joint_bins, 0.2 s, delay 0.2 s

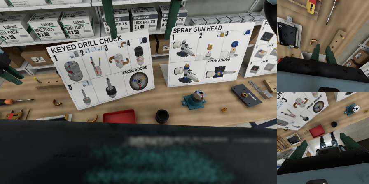R joints 119 7 -66 91 108 -115 90, 365 7 393, 0 0 -100, 0 -100 0, 110. L joints -17 105 19 98 -75 74 120, 405 518 163, 5 -7 -100, 95 32 3, 21. Torso joints 497. Base. Camera 112 3 529, 56 2 -83, 4 -100 0

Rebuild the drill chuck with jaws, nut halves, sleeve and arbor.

128 128 128 128 128 128 128 255 92 150 137 85 152 120 138 49 128 128 128 128
